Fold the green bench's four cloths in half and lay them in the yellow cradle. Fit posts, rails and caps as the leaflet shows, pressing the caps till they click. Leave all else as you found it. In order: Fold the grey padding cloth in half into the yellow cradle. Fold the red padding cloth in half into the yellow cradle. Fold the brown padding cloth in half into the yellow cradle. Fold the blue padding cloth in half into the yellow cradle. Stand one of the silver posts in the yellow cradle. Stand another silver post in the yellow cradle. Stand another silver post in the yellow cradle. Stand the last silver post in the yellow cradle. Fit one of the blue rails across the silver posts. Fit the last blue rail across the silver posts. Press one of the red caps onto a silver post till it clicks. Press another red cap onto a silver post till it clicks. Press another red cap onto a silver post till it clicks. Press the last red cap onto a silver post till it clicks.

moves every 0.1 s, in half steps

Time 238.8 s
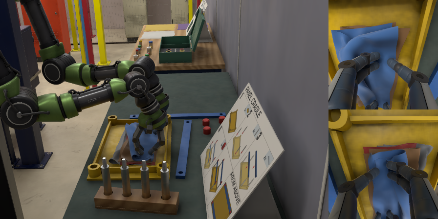C524 R477657521477597500403477499014t500484646i512515647m488515646e390604495 L480658559478597503597523489014t500516646i512485646m488486646e394605589

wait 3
R498500501
hold
R498502501 L498500501
hold
R497502499
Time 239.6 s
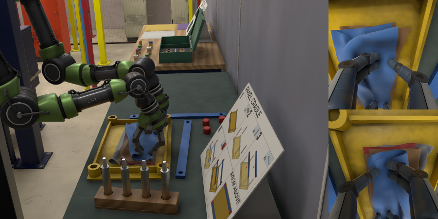C524 R477658521477597500403477499014t500484646i512515647m488515646e390604495 L480658559478597503597523489014t500516646i512485646m488486646e394605589

R497502499
hold
R496502500t500498500i500502500m500502500 L497500499t500502500i500497501m500497501
L496500500
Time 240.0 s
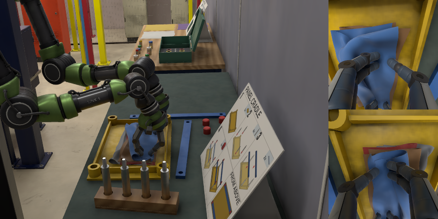C524 R477658521477597500403477499014t500484646i512515647m488515646e390604495 L480658559478597503597523489014t500517646i512485646m488485646e394605589

R494502500t500495500i500504500m500504500 L494500500t500504500i500496500m500495500
R492500501t500495500 L492498501i500497500
R491500499t500493500i500505500m500505500 L492498501t500504500i500496500m500496500
R491498499t500494500 L491498499t500503500m500497500
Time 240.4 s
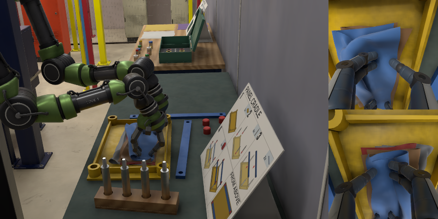C524 R476659521477597500403477499023t500479645i512519647m488519646e389604495 L479658559478597503597523489023t500521646i512481647m488480646e394605590

R491498499t500493500i500505500m500505500 L491500499t500504500i500495500m500496500
R492500501t500494500 L492500501
R492500501t500493500i500505500m500504500 L492500501t500505500i500495500m500495500
R494500500i500503500m500503500 L492500501
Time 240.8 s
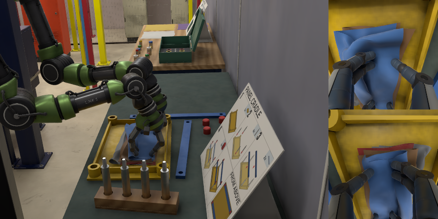C524 R475659521477597500403477499034t500473645i512524647m488524646e388605495 L478658560478597503597523489031t500525646i512476647m488476647e393605590

R493500499t500493500i500504500m500505500 L492500501t500506500i500495500m500495500
R491500499i500503500 L492500501
R491500499t500493500i500505500m500505500 L492500501t500507500i500496500m500496500
R491500499t500494501 L491500499i500497500m500497500
